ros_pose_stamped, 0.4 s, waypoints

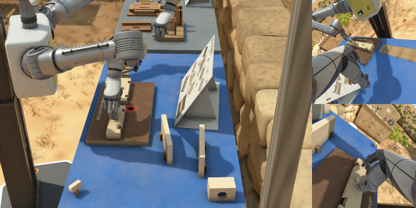R 368 -238 877, -1 -1 -100, -37 -93 1, 58, tips 12 12 134, 26 86 135, 7 86 135, -11 44 71. L 663 241 973, 0 0 -100, 70 71 0, 19, tips 16 -25 122, 17 -76 124, 7 -47 80, -11 -44 71. Camera 227 -1806 1923, 16 82 -54, 98 -20 -1
right_pose: {position: {x: 0.3677, y: -0.2375, z: 0.8766}, orientation: {x: 0.982, y: -0.189, z: -0.002, w: 0.004}}
right_gripper: {position: 0.0575}
right_thumb: {thumb_x: 0.0123, thumb_y: 0.0124, thumb_z: 0.1339}
right_index: {index_x: 0.0257, index_y: 0.0861, index_z: 0.1353}
right_middle: {middle_x: 0.0071, middle_y: 0.0861, middle_z: 0.1353}
right_ring: {ring_x: -0.0109, ring_y: 0.0437, ring_z: 0.0712}
left_pose: {position: {x: 0.6629, y: 0.2412, z: 0.9726}, orientation: {x: -0.381, y: -0.924, z: 0.002, w: 0.001}}
left_gripper: {position: 0.0195}
left_thumb: {thumb_x: 0.0156, thumb_y: -0.0255, thumb_z: 0.1222}
left_index: {index_x: 0.0174, index_y: -0.0756, index_z: 0.1236}
left_middle: {middle_x: 0.0069, middle_y: -0.0468, middle_z: 0.0799}
left_ring: {ring_x: -0.0109, ring_y: -0.0438, ring_z: 0.0708}

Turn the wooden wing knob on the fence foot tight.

right_pose: {position: {x: 0.3726, y: -0.2466, z: 0.8767}, orientation: {x: 0.983, y: -0.185, z: 0.001, w: 0.001}}
right_gripper: {position: 0.0553}
right_thumb: {thumb_x: 0.0127, thumb_y: 0.0144, thumb_z: 0.1339}
right_index: {index_x: 0.0259, index_y: 0.0861, index_z: 0.1354}
right_middle: {middle_x: 0.0070, middle_y: 0.0860, middle_z: 0.1351}
right_ring: {ring_x: -0.0110, ring_y: 0.0438, ring_z: 0.0704}
left_pose: {position: {x: 0.6628, y: 0.2410, z: 0.9728}, orientation: {x: -0.381, y: -0.925, z: 0.001, w: 0.001}}
left_thumb: {thumb_x: 0.0158, thumb_y: -0.0256, thumb_z: 0.1220}
left_index: {index_x: 0.0173, index_y: -0.0759, index_z: 0.1235}
left_middle: {middle_x: 0.0069, middle_y: -0.0472, middle_z: 0.0795}
left_ring: {ring_x: -0.0108, ring_y: -0.0438, ring_z: 0.0709}
